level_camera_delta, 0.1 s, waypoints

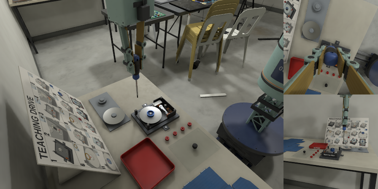R -33 338 525, 1 100 -1, 71 0 71, 30. Base. Camera 1360, -2 68 73, 100 3 0

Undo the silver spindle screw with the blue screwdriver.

R484501516501524501491 B500500500
